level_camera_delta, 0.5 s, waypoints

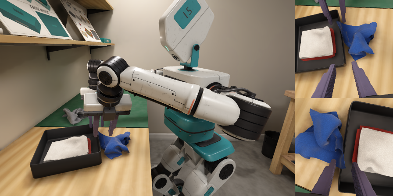R -224 347 672, -4 99 -10, -93 -7 -36, 38. L -145 286 498, -25 87 42, 93 10 35, 38. Base. Camera 443, 1 31 95, 100 -2 0

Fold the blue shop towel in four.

R505521500502501503491 L500500500 B500500500
